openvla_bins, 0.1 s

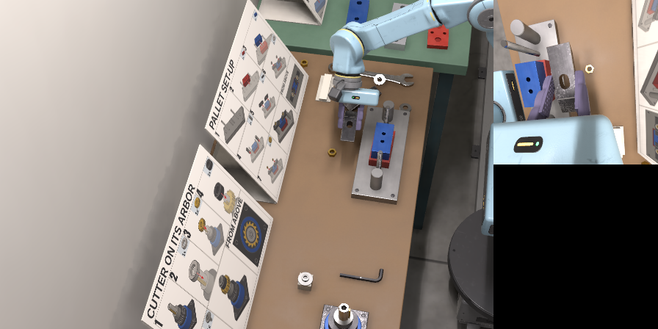R 233 -100 1914, -7 96 28, -98 -12 17, 32. Base. Camera 1617, -7 -58 -81

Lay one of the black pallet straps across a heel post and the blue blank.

138 134 115 128 130 130 5 128 128 128
